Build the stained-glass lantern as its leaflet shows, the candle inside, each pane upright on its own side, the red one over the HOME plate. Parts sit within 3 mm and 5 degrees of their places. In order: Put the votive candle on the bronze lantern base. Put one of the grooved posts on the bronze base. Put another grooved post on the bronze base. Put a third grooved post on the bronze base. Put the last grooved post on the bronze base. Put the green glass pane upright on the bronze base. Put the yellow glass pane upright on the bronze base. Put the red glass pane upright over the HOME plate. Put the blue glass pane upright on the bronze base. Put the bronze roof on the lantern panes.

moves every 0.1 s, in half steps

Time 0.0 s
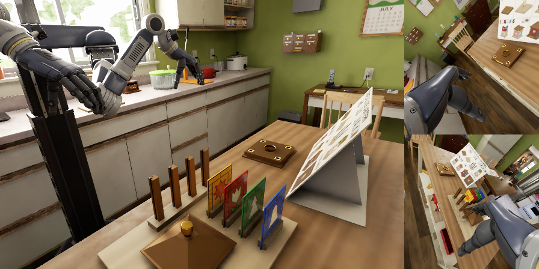C523 R425534374503600504600497498096t515488623i521606624m504606625r487607622l472604602e352543354 L484539466500600497416499446096t515512623i521394624m504394625r487393622l472396602e416542427

R499498503 L499498503
R499494503 L499494503
R499482503e500482500 L499482503e500484500
R498464501e500466500 L498464501e500466500
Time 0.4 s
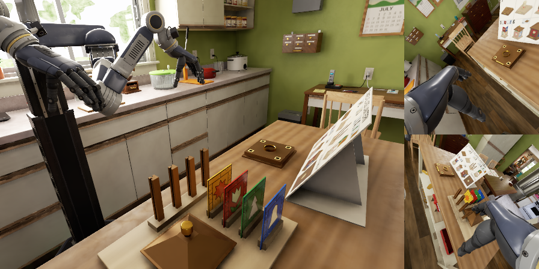C523 R425531374503600504600497498096t515488623i521606624m504606625r487607622l472604602e352542354 L485536466500600497416499446096t515512623i521394624m504394625r487393622l472396602e416541427

R496450501e502454499 L498452501e502454499
R497450503e504454499 L497450503e504454499
R499456503e502458499 L497454503e502458499
R499460503e501462502 L499460503e501462502
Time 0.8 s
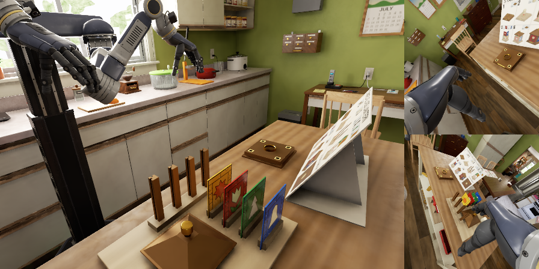C523 R425521374503600504600497498096t515488623i521606624m504606625r487607622l472604602e352532354 L484526466500600497416499446096t515512623i521394624m504394625r487393622l472396602e417531427

R499460503e501460502 L501462502e499462503
R499462503e498462501 L499464503e496462501
R498472501e494470502 L496472501e494470502
hold
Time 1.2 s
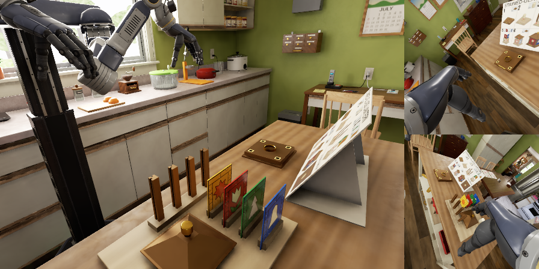C523 R425514374503600504600497498096t515488623i521606624m504606625r487607622l472604602e352524354 L484519466500600497416499446096t515512623i521394624m504394625r487393622l472396602e416523427

hold
hold
hold
hold
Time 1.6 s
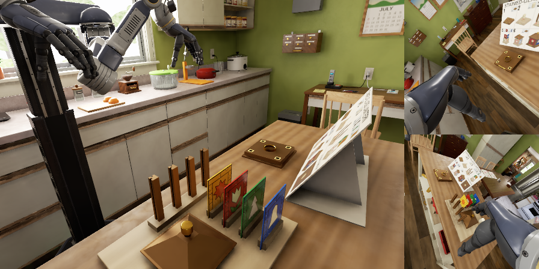C523 R425514373503600504600497498096t515488623i521606624m504606625r487607622l472604602e352524354 L484519466500600497416499446096t515512623i521394624m504394625r487393622l472396602e416523427

hold
L499496504
L502492506501500497500
R499498503 L503488508504502494500e508508506
L505482509506502492500e514512510
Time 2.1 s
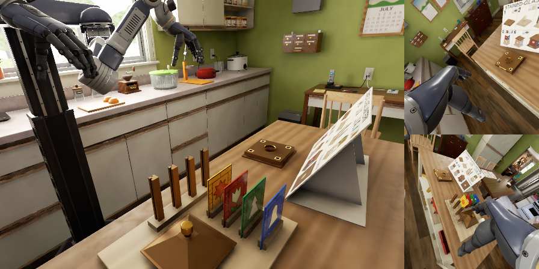C523 R425514373503600504600497498096t515488623i521606624m504606625r487607622l472604602e352524354 L485518466502600499415501447096t515512623i521394624m504394625r487393622l472396602e417523428

L507478513506502492500e516510509
L507472514509502488500e520514514
L508468516512502485500e524520519
L507464514514504485500e526520520
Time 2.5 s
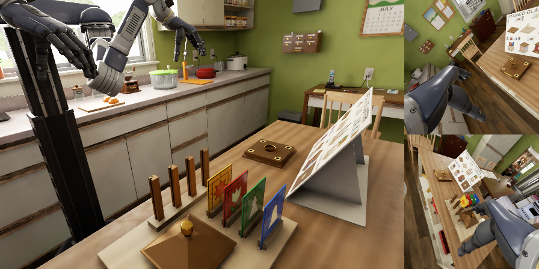C523 R425514374503600504600497498096t515488623i521606624m504606625r487607622l472604602e352524354 L487512469511599505415512448096t515512623i521394624m504394625r487393622l472396602e421526431

L507460514516506484500e529520524
L507458514517506483500e531522527
L507458513522508484500e533526533
L503458509526510483500e535528539
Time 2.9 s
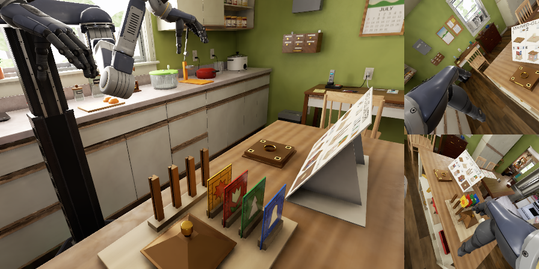C523 R425514374503600504600497498096t515488623i521606624m504606625r487607622l472604602e352523354 L490503472523595518415529455096t515512623i521394624m504394625r487393622l472396602e428531436

L502458506528510482500e533530541
L500460500531510485500e532528544
L499464496533512486500e532528548
L497472491536514487500e531532553
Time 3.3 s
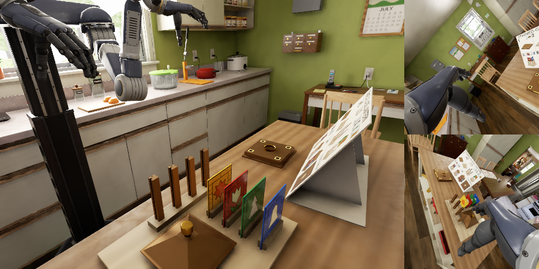C523 R425514374503600504600497498096t515488623i521606624m504606625r487607622l472604602e352523354 L491494473537585537417548472096t515512623i521394624m504394625r487393622l472396602e435537446

L497478486538514489500e529532558
L497484478541516490500e525530559
L499490466539520491500e523528560
L502496453537524489500e521524560
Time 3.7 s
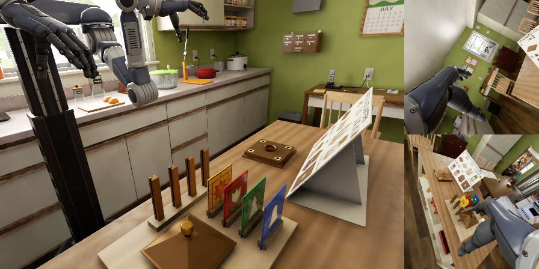C523 R425514374503600504600497498096t515488623i521606624m504606625r487607622l472604602e352524354 L491490468549568555420560499096t515512623i521394624m504394625r487393622l472396602e441544459

L507500434531532487500e519520559
L508506408524540483500e517516555
L507514381513552483500e516510552
L498528355502562489500e517504549
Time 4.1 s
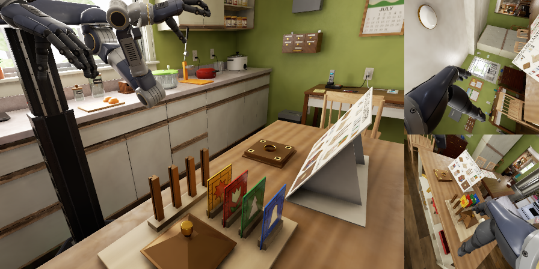C523 R425514374503600504600497498096t515488623i521606624m504606625r487607622l472604602e352524354 L494491448572550548432566533096t515512623i521394624m504394625r487393622l472396602e445547471

L483548336492570496500e517500547
L464570330484576508500e517498547
L444588340478576521500e519494548
L430600361474568535500e523488549
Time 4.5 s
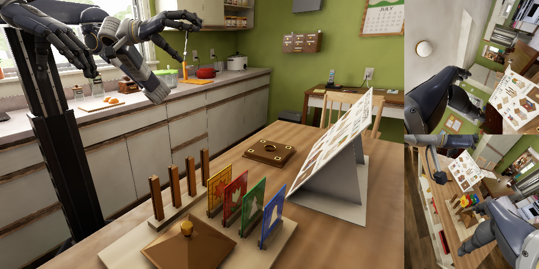C523 R425514374503600504600497498096t515488623i521606624m504606625r487607622l472604602e352524354 L487506410583556501454568558096t515512623i521394624m504394625r487393622l472396602e449546481

L429602394471558544500e526482557
L441592429468546549500e527476565
L460576463467532552500e527470571
L480560490470518553500e528462575
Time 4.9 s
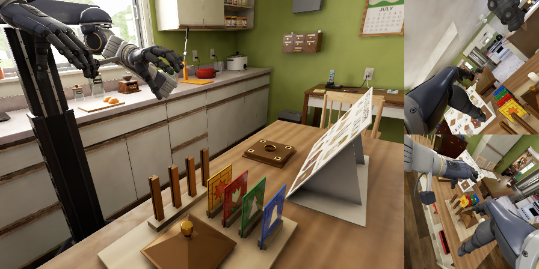C523 R425514373503600504600497498096t515488623i521606624m504606625r487607622l472604602e352524354 L474527392554575463452564559096t515512623i521394624m504394625r487393622l472396602e455542494

L498548511472510552500e523458579
L509540525473502550500e516456581
L513536536475496549500e509456580
L515536543477492548500e503456575
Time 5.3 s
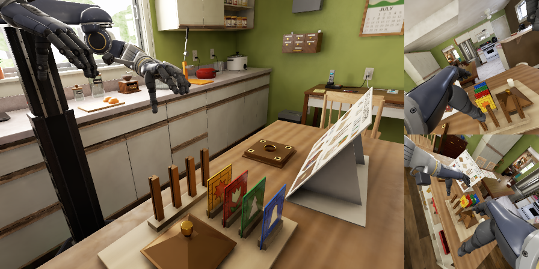C523 R425514374503600504600497498096t515488623i521606624m504606625r487607622l472604602e352523354 L474538396523581446430553549096t515512623i521394624m504394625r487393622l472396602e458533511

L517536547480488545500e499458570
L517532547482486545500e495458563
L515530548483486542500e491460558
L513528549486484539500e489464553
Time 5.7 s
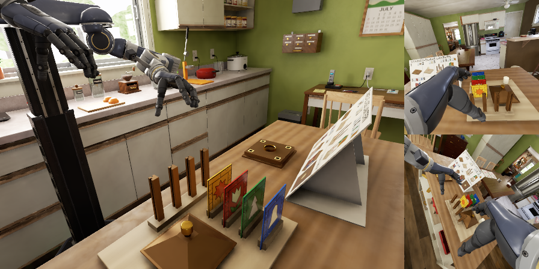C523 R425514374503600504600497498096t515488623i521606624m504606625r487607622l472604602e352523354 L477545406502576435412532535096t515512623i521394624m504394625r487393622l472396602e456524526

L510526547487484536500e486470545
L508522542488486532500e487472541
L506518536490488527500e489476529
L505514532493488522500e491480522
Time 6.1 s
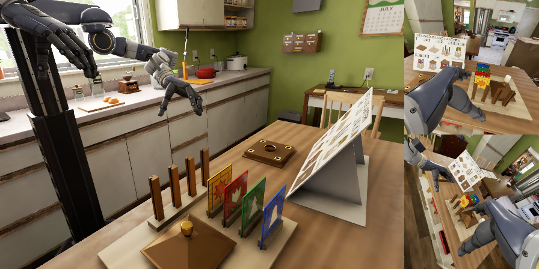C523 R425514374503600504600497498096t515488623i521606624m504606625r487607622l472604602e352524354 L479550414492569428403511522096t515512623i521394624m504394625r487393622l472396602e453519536

L504510524495490517500e493484517
L502508518496494512500e495488510
L500504511498496507500e498492507
hold
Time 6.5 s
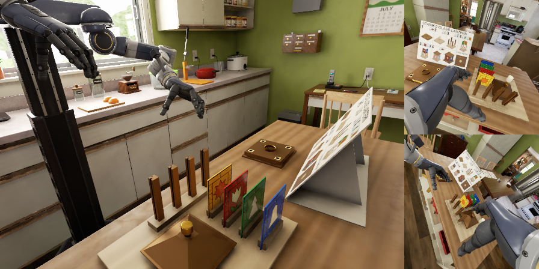C523 R425514374503600504600497498096t515488623i521606624m504606625r487607622l472604602e352524354 L480552419489566426401502516096t515512623i521394624m504394625r487393622l472396602e451516539

L496498499500500500500
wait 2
L498498501
hold
B501502501
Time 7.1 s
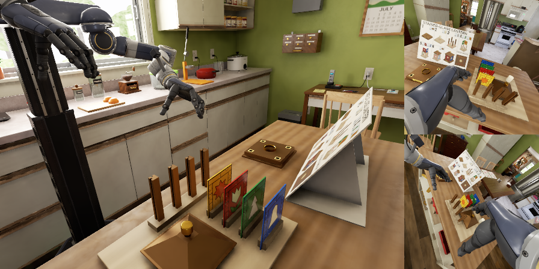C523 R425514374503600504600497498096t515488623i521606624m504606625r487607622l472604602e352524354 L480552419489566426401502516096t515512623i521394624m504394625r487393622l472396602e451516539

B504507504
B510516508
B515526512
B520534516
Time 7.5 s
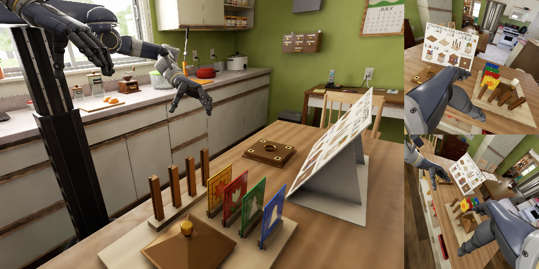C523 R436514378504600504600496501096t515488623i521606624m504606625r487607622l472604602e362524356 L489552424491566425401502514096t515512623i521394624m504394625r487393622l472396602e457516543

B524541519
B527548522
B530553525
B532556527
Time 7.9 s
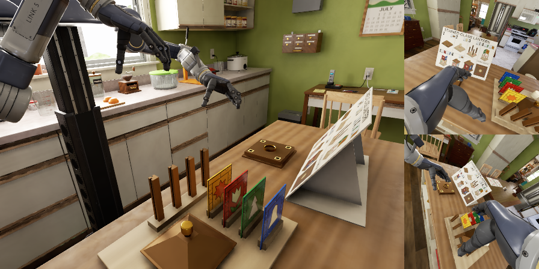C523 R467514393503600504600497508096t515488623i521606624m504606625r487607622l472604602e391524365 L517552443496566425400502507096t515512623i521394624m504394625r487393622l472396602e474516558

B533558527
B532558527
B532557527
B531554526
